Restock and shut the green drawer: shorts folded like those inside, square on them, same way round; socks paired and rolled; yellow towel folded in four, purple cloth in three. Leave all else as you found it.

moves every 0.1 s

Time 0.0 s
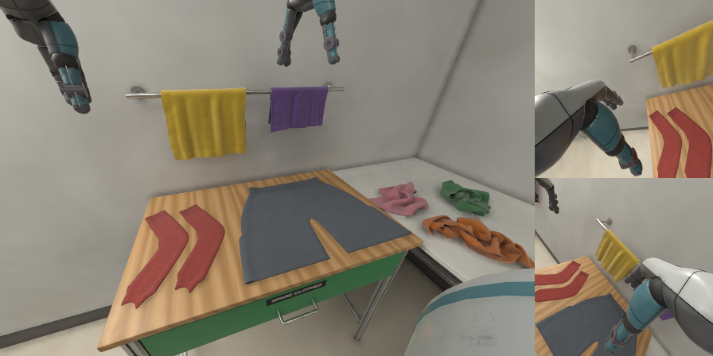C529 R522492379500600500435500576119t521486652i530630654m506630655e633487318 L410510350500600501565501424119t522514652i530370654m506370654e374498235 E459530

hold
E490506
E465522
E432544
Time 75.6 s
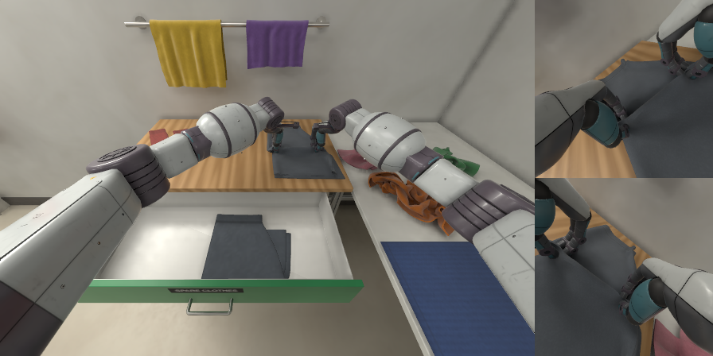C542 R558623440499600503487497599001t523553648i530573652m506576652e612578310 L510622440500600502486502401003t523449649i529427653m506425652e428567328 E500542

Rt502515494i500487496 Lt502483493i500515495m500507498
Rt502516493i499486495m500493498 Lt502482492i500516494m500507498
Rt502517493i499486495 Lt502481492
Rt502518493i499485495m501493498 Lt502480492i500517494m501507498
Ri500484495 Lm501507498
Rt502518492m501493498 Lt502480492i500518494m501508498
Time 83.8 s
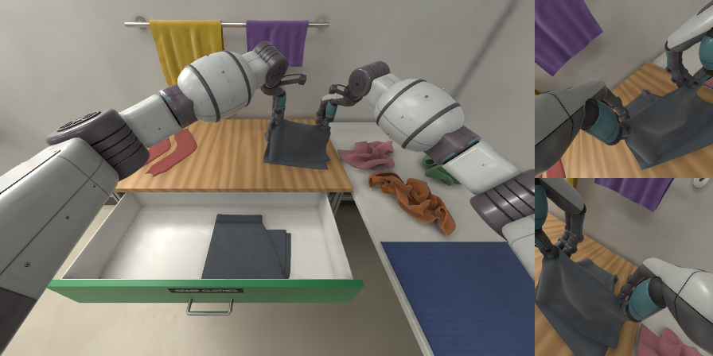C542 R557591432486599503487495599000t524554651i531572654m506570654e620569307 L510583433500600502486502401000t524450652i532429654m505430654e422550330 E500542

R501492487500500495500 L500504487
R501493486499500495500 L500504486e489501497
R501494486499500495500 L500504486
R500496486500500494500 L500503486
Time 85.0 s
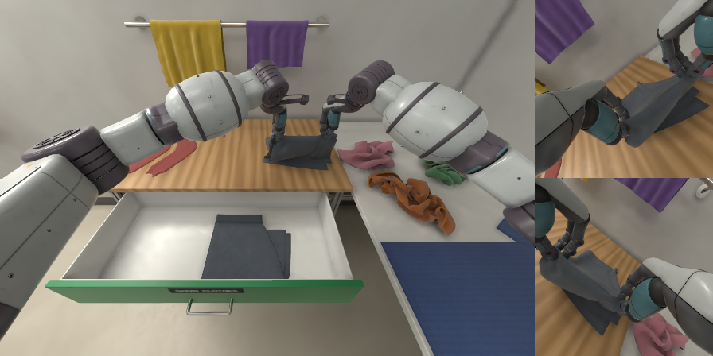C542 R558591414500600503486497599000t524554651i531572654m506570654e630568300 L510592414500600502486502401000t524450652i532429654m505430654e410556326 E500542

R500512485 L500511485e491505496
R500512485 L500512485e491504496
R499513484 L500512485
R500514484 L500512484
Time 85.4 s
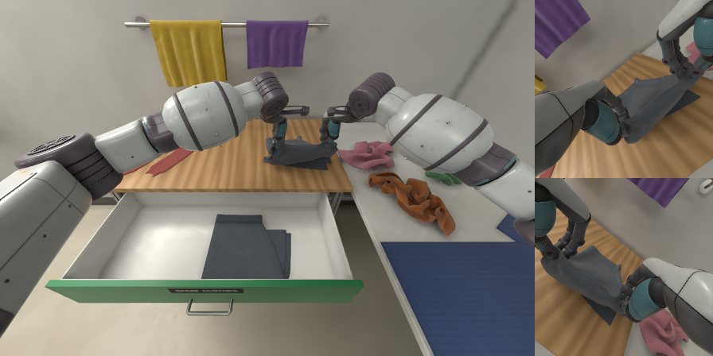C542 R558597407500600503486497599000t524554651i531572654m506570654e633571295 L510597408500600502486502401000t524450652i532429654m505430654e406559324 E500542

R500514485 L500512485
R500514485e510503489 L500512485
R500512485 L500513485
R500511485 L500512485
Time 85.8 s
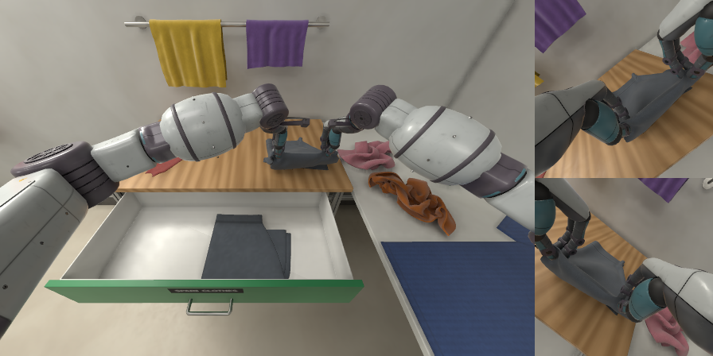C542 R558602401500600503487497599000t524554651i531572654m506570654e637572291 L510602401500600502486502401000t524450652i532429654m505430654e403562322 E500542

R500511485 L500510485
R500511485 L500510485
R500510486 L500510485e493503496
R500511486 L500510486
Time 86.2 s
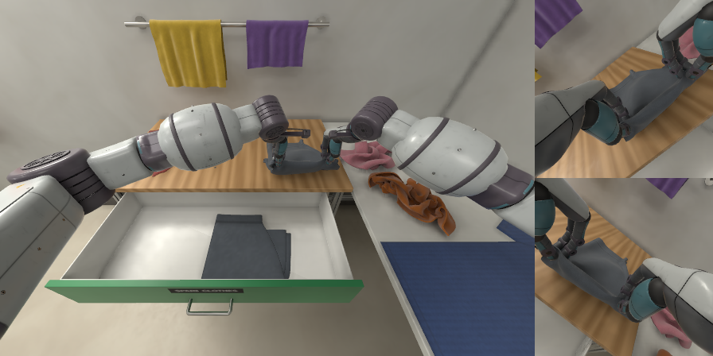C542 R558607395500600503487497599000t524554651i531572654m506570654e640574286 L510606395500600502486502401000t524450652i532429654m505430654e401565320 E500542

R500511486 L499510487
R500510486 L500511486
R500510486 L500510486
R500510486 L500511485
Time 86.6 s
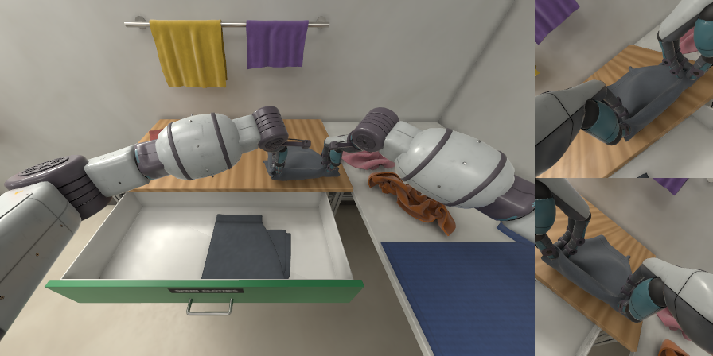C542 R558612389500600503487497599000t524554651i531572654m506570654e643576282 L510611389500600502486502401000t524450652i532429654m505430654e399568319 E500542

R500510486 L500511486
R500510487 L500509487
R500506492 L500506492
R500503497
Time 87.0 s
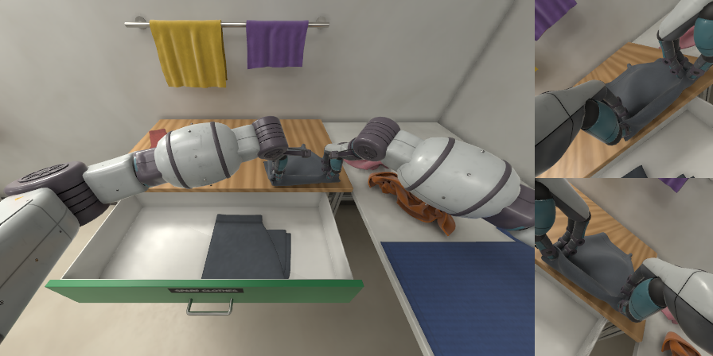C542 R558615385500600503487497599000t524554651i531572654m506570654e645577279 L510614385500600502486502401000t524450652i532429654m505430654e397571317 E500542

L500500500
R500500500
hold
Rt501523490 Lm501509496
Rt500514494i499486495m500496498 Lt500482493i497514494m501505497
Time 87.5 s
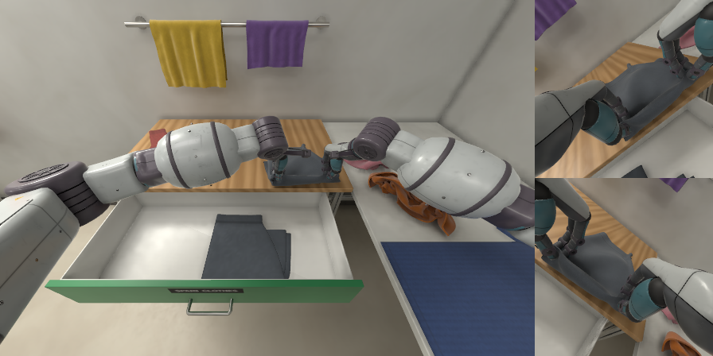C542 R558615385500600503487498599000t524553651i531572654m506570654e645577279 L510614385500600501486501401000t524450652i532429654m505430654e397571317 E500542

Rt499497500i499498499m500503500 Lt498500499i497502498m500497499
Rt498485502i499506500m500508501 Lt497512501i498493500m500491500
Rt498483502i499508500m500508500 Lt498514502i499492500m500491501
Rt498483503i500509501m500507501 Lt498514502i500492501m500493501
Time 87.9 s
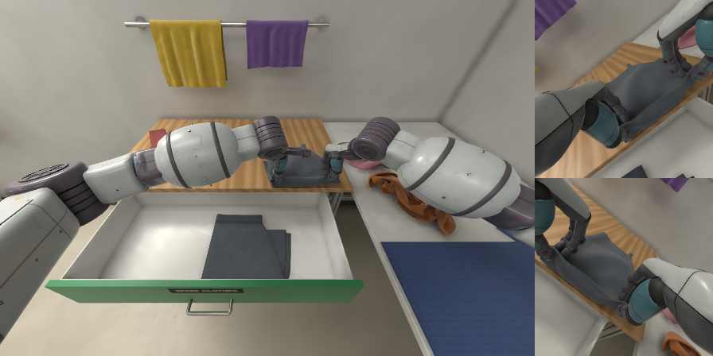C542 R558615385500600502487498599009t523546652i530574654m506576654e645577279 L510614385500600501486501401010t522456652i530426654m506425653e397571317 E500542

Rt499493501i500503500m500503500 Lt500506501i500497501m500497501
Rt500499500m501500500 Lt500501500m500499500
R500499500t500501500i500501500m500501500 L500499500t501500500i500499500m500499500
R500494501500499500500t500497500i500504500m500504500 L500494501500501500500t500503500i500496500m500496500e499492502
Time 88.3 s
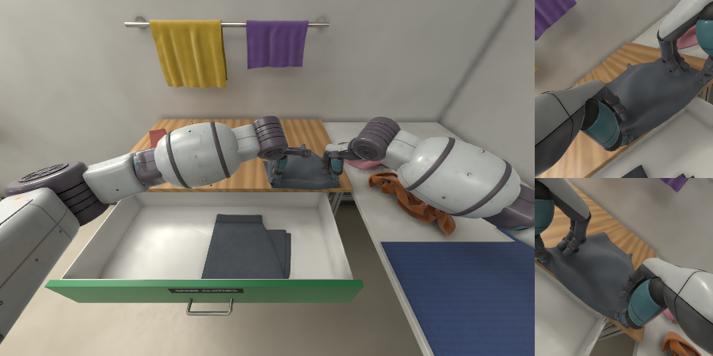C542 R558615385500600502487498599024t521536653i530580654m506580654e645577279 L510614385500600501486501401024t521465653i530420655m506420654e397571317 E500542

R500487502499498500500t500495500i500506500m500506500 L499487502t500505500i500494500m500494500e498490502
R500478503 L499479503499502500500e499488503
R499473504499499500500 L499475504e501487504
R498475505499499500500 L499477505499502500500
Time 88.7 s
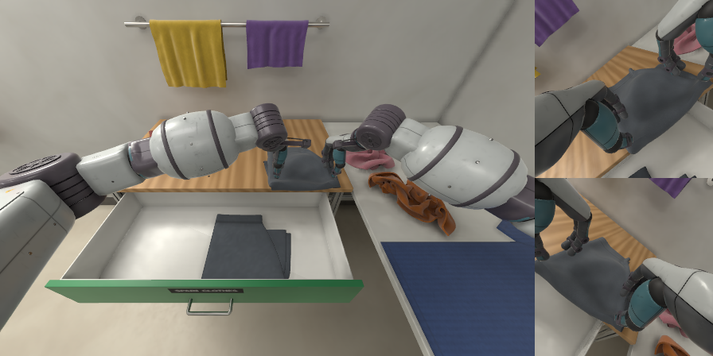C542 R558607386500600501484499599034t521531653i530585654m506586654e644574281 L509606386500600501484501401034t521469653i530414655m506414654e397566319 E500542

R498482507498498500500t500498500i500501500m500501500 L499484506
R497491511498497500500t500495500i500505500m500504500e495493510 L498491511499503500500t500504500i500496500m500497500
R495497516499496500500t500495500m500505500 L498497516499504499500t500505500i500495500m500495500
R492500523499496501500 L498501523498505499500
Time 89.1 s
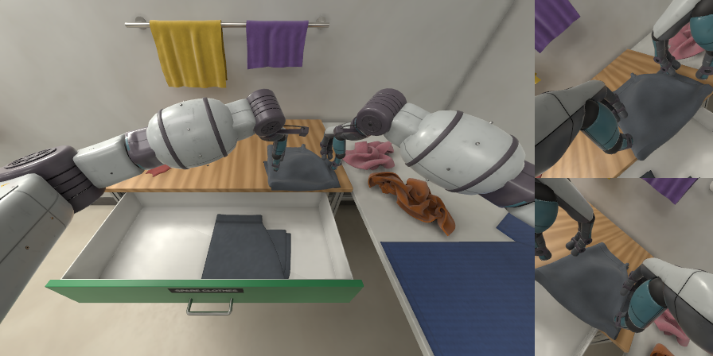C542 R557602390500600499480501598042t521527653i530589654m506589654e642572286 L509602390500600499479499402040t521472653i530411655m506411654e397563320 E500542

R488501530499495501500 L498502530498504499500
R486501537499495501500 L498501536499504499500e509496505
R484502540499495501500 L498501539499505499500e512495506
R483501542499496501500 L498501542499505499500e515496507
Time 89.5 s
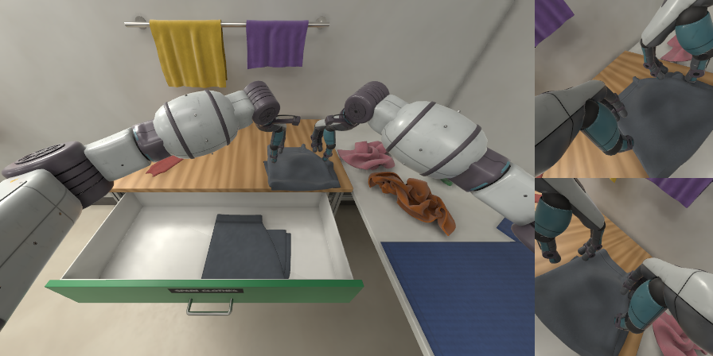C542 R551602405498600496473503596044t521526653i530590654m506591654e631572297 L508602405501600496472496404044t521474653i530409655m506409654e402562322 E500542

R483501542499496500500 L498501543500504498500e518496508
R484502541500496500500 L499501542500504498500
R486501539500495501500 L498500540500505499500
R489501535500495501500 L499502534500505499500
